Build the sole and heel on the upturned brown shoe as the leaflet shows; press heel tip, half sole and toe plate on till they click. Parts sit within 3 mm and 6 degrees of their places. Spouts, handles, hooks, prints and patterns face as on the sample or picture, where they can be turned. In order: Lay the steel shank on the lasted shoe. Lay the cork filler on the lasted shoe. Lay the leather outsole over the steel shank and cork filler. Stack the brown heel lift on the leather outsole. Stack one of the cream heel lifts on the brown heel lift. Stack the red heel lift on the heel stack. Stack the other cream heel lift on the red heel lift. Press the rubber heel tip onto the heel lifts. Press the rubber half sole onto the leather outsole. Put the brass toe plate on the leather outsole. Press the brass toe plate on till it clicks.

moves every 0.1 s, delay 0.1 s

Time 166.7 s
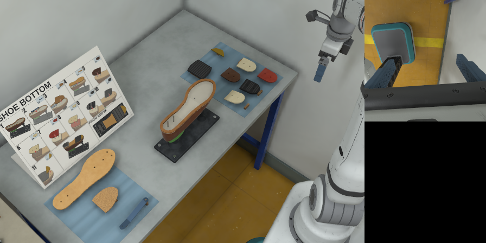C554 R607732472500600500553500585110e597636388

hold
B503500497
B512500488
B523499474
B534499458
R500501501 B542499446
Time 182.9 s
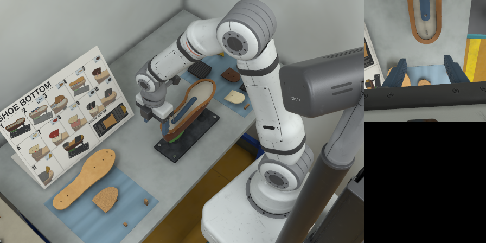C554 R478770441501600500577500436071e530642411

R463522463
R463523464
R464525465
R464526465
R465527465
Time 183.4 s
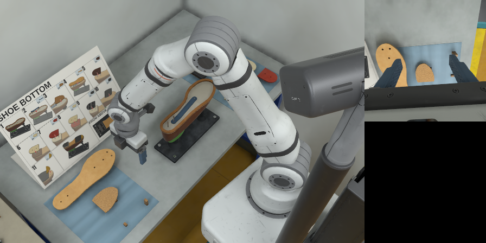C554 R459782423501600500577500436084e513650406

R465528466
R466530467
R468532469
R472533473
R478532478
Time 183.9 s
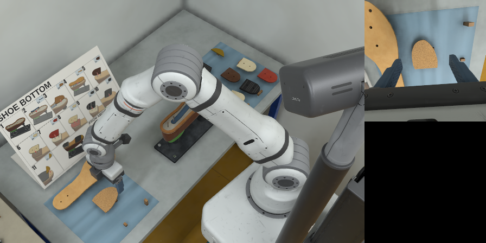C554 R442796406501600500577499436084e496663399

R487526487
R495518495500501501500
R499508499
hold
hold
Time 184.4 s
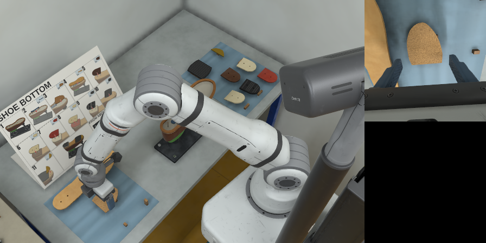C554 R436808400500600500576500435084e487672395

hold
R501506501500500500497
R501512501
R500515501
R500513500
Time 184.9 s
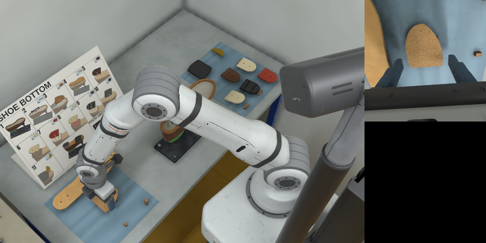C554 R436811400500600500576500435081e486673396

R500509500
R500505500
R500502500
hold
R500500500500500500482
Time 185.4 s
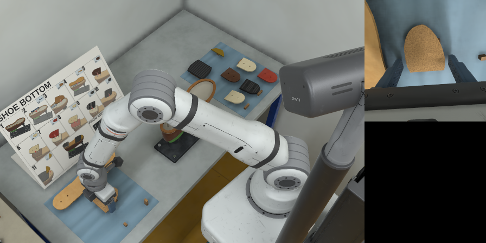C554 R436814400500600500576500435081e484676396

hold
hold
hold
hold
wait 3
R500493500
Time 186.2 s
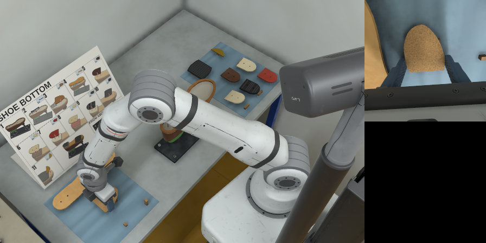C554 R436814400500600500576500435068e484676396

R501485500
R502471501
R504460503
R507450508
R512447513
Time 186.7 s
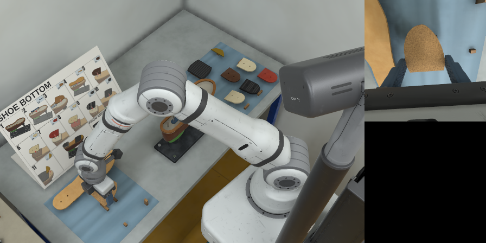C554 R437802401500600500576500435068e489669396

R519449519
R524453524
R528459529
R531464532
R535470535
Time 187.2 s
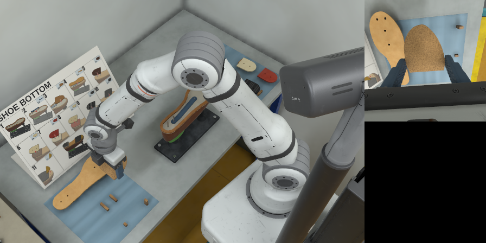C554 R448778412500600500576500435068e508652400

R537475537
R538480539
R539484540
R540487541
R540489541
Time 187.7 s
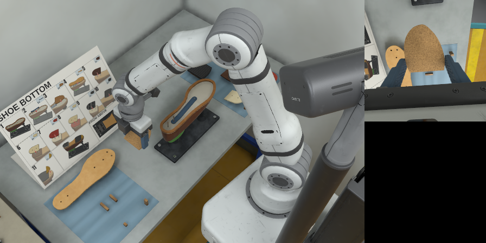C554 R466767432500600500576500435068e525643406

R540493542500499500500
R541496542
R541498542
R541499542
R541502542
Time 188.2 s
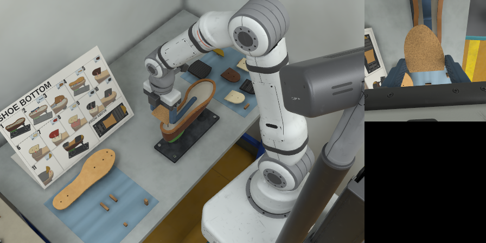C554 R487764453499600499577500436068e537640411

R541504543
R540506542
R539508542
R537511539
R532513534
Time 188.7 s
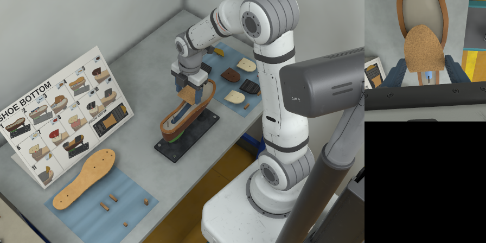C554 R507767474499600500577500436068e544640420

R523513524
R513511514
R505506506
hold
R500500500
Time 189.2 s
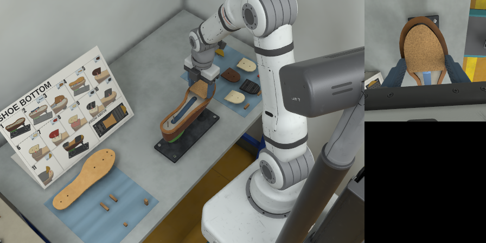C554 R515771483500600500577500436068e545643429

hold
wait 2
R500502500
R500504500
R500505500
R500505500
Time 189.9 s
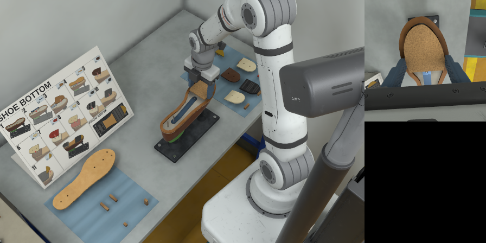C554 R515773483500600500577500436068e545644429

R500505500
R500504500
hold
hold
R500500500500500500510
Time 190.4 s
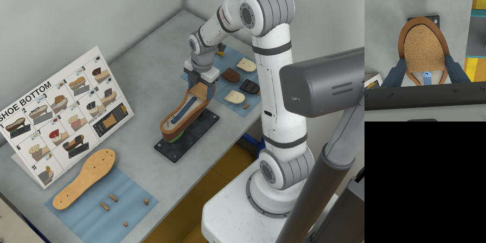C554 R515774483500600500577500436068e544644431

R500500500499500500507
hold
hold
hold
hold
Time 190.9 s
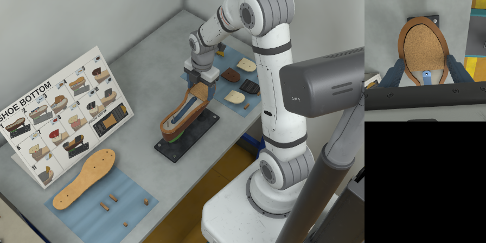C554 R515774483500600499577500436075e544645431

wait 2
R500494500
R499487499500500500497
R495475496
R488468491
R474470482
R462479474
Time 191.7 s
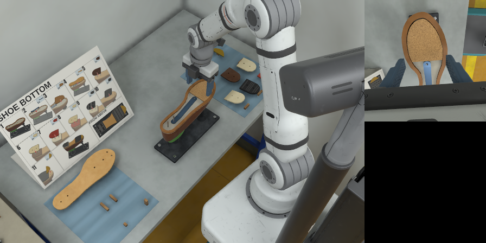C554 R513766481500600500577500436072e546641425

R454491469
R452499467500500500500
R452505466
R452509466500500500500
R453512467
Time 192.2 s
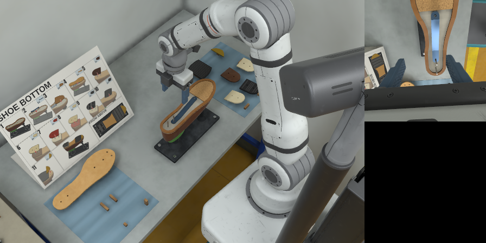C554 R492761466500600500577500436072e540640417

R453514468
R454516468
R454517467
R454519468
R454519468
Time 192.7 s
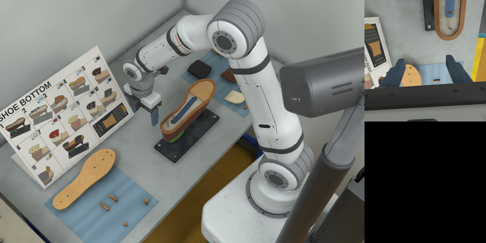C554 R468768449501600500577500436072e525645414

R454521469
R455521469
R456522469
R456523469
R456524469
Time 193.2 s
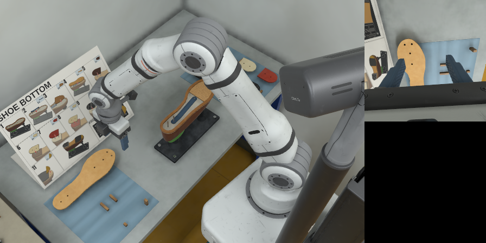C554 R446778433501600500577499436072e508655410

R456525469
R457525470
R457527470
R458528471
R460530472
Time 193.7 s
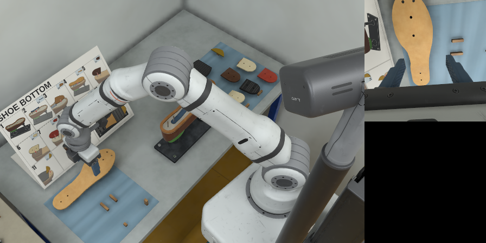C554 R424791417501600500577499436072e490669404

R464531475
R470531479
R481525487
R492518494
R498508499
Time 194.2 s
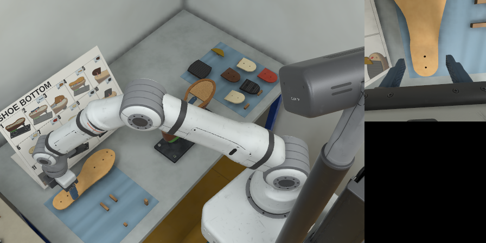C554 R407806405501600500577499436072e478687398

R500503500
hold
hold
hold
R501505501500500500497
R501511501500500500497
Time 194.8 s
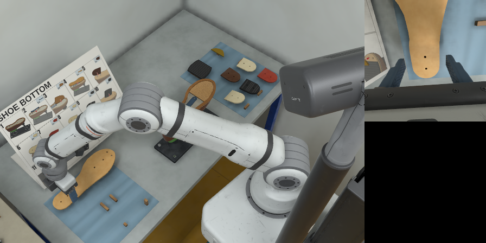C554 R407808405500600500577500436072e477689398

R501514501
R500512500
R500509500
R500506500
hold
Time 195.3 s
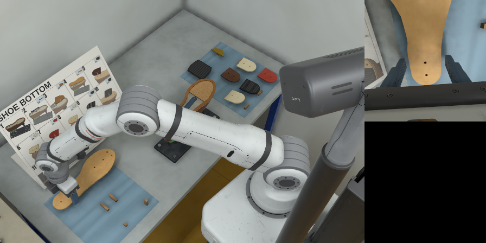C554 R407814405500600500577500436069e475693399

hold
R500499500500500500478
hold
hold
hold
hold
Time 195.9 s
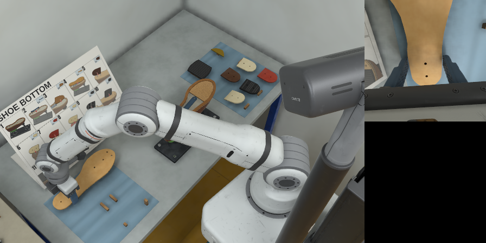C554 R407814405500600500577500436058e475693399

hold
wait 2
R500494500
R500486500
R502473501
R505462502
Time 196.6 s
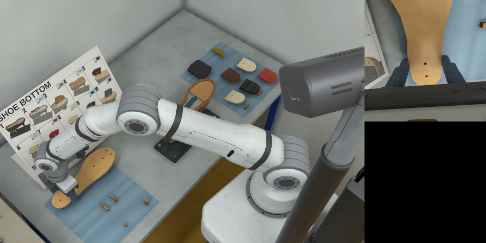C554 R407811405500600499577500436058e476691399

R510453506
R517449510
R525452514
R531456517
R536462521
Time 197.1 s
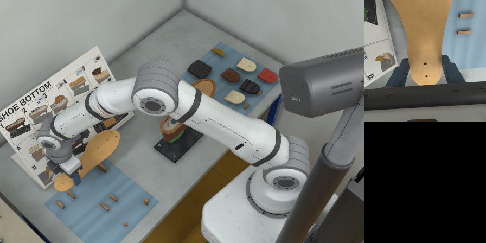C554 R415788410500600499577500436058e486674400

R539467523
R542472525
R544476526
R546480527
R547483527
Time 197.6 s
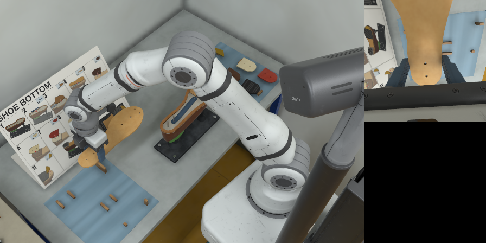C554 R435773422499600499577500436058e503657405

R547486527
R548489528
R548491528
R548493528
R548495528
